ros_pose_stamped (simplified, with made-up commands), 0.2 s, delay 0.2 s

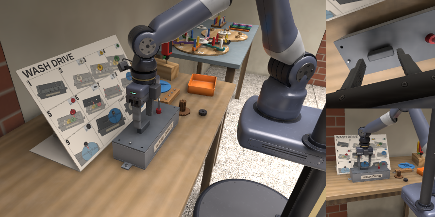R 430 333 108, 0 0 -100, 0 -100 0, 64. Base. Camera 154 855 493, 33 -79 -51, -91 -41 4
pose: {position: {x: 0.4300, y: 0.3330, z: 0.1080}, orientation: {x: 1.000, y: -0.001, z: -0.001, w: 0.000}}
gripper: {position: 0.0644}
base: {forward: 0.0000, left: 0.0000, turn_left: 0.000}

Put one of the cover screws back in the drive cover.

pose: {position: {x: 0.4393, y: 0.3141, z: 0.1075}, orientation: {x: 1.000, y: 0.000, z: 0.000, w: 0.000}}
gripper: {position: 0.0220}
